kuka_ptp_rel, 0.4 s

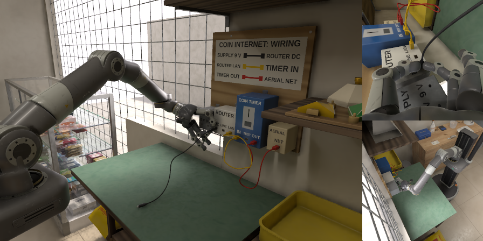R joints -4 56 2 68 -100 86 -78, 801 -185 1035, 19 -89 -41, 5 42 -90, 4, tips 0 -17 158, 30 94 176, 0 10 162, -30 95 176. Torso joints 762. Camera -170 -693 1384, 79 55 -27, 58 -82 0

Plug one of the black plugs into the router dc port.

PTP_REL {A1 -0.03, A2 0.17, A3 -0.07, A4 -0.40, A5 0.10, A6 0.03, A7 -0.26}
GRIP(0.3)
SET_thumb({thumb_x 0.0, thumb_y -9.0, thumb_z 6.3})
SET_middle({middle_x 0.0, middle_y 14.0, middle_z 13.9})
